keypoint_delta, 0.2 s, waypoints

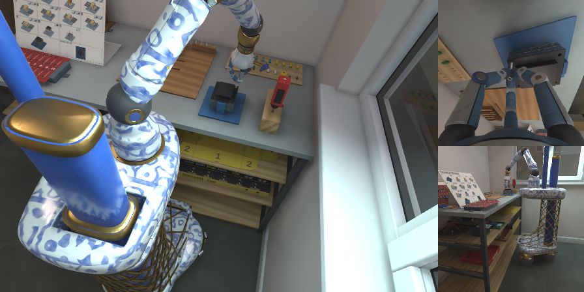R 144 651 870, -1 99 15, -85 7 -52, 0, tips 0 -8 146, 5 3 145, -7 4 145. Base. Camera 1628, 8 78 62, 99 -10 0

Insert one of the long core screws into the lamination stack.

R501501499499500501499500501t500509495i492496495m510491493 B500501500
